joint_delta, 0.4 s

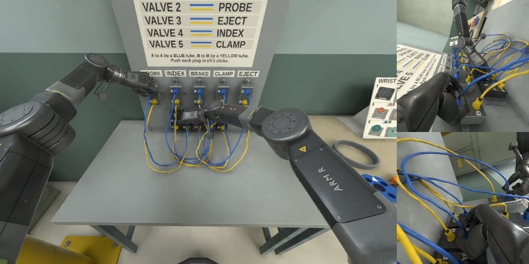R joints 95 0 -130 38 11 28 58, 700 64 101, 58 20 -79, -6 98 21, 0, tips 21 37 106, 19 55 107, 7 45 63, -10 42 56, -22 41 51. L joints 98 24 -82 24 137 -74 -111, 708 213 263, 54 -24 -80, 12 97 -21, 0, tips 20 -38 103, 19 -54 106, 7 -45 63, -10 -42 56, -22 -42 51. Torso joints 266. Base. Head 0 38. Camera 101 3 564, 76 0 -65, 0 -100 0

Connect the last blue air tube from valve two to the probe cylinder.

R467473523397446551535500t500521486i504479485m500500500r500500500l500500500 L504442504380503463458500t500481489i504520486m500500500r500500500l501500500 B500500499
